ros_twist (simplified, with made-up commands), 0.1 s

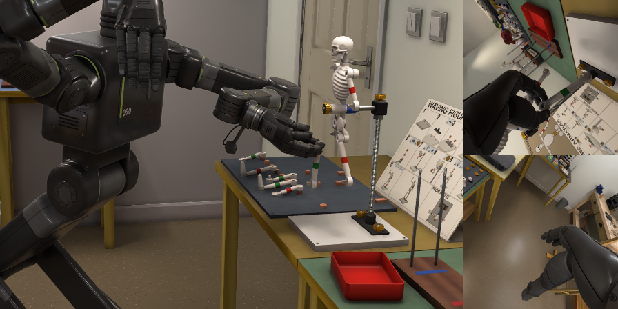R 407 -459 427, 0 0 -100, 50 -86 0, 96, tips 15 -12 123, 21 106 124, 4 106 125, -13 107 122, -28 104 102. L 501 132 202, 75 64 -19, -58 76 27, 13, tips 15 -32 124, 24 -60 125, 7 -60 126, -10 -43 56, -22 -42 51. Base. Camera 1025 -1500 617, -40 88 -25, 91 42 3

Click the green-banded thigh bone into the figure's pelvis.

right_twist: {linear: {x: 0.000, y: 0.000, z: 0.000}, angular: {x: 0.00, y: 0.00, z: 0.00}}
right_gripper: {position: 0.096}
right_thumb: {thumb_x: 0.000, thumb_y: 0.000, thumb_z: 0.000}
right_index: {index_x: 0.000, index_y: 0.000, index_z: 0.000}
right_middle: {middle_x: 0.000, middle_y: 0.000, middle_z: 0.000}
right_ring: {ring_x: 0.000, ring_y: 0.000, ring_z: 0.000}
right_little: {little_x: 0.000, little_y: 0.000, little_z: 0.000}
left_twist: {linear: {x: 0.011, y: -0.036, z: 0.075}, angular: {x: 0.10, y: -0.52, z: -0.13}}
left_gripper: {position: 0.000}
left_thumb: {thumb_x: 0.000, thumb_y: 0.000, thumb_z: 0.000}
left_index: {index_x: 0.000, index_y: 0.000, index_z: 0.000}
left_middle: {middle_x: 0.000, middle_y: 0.000, middle_z: 0.000}
left_ring: {ring_x: 0.000, ring_y: 0.000, ring_z: 0.000}
left_little: {little_x: 0.000, little_y: 0.000, little_z: 0.000}
cmd_vel: {linear: {x: 0.000, y: 0.000}, angular: {z: 0.00}}
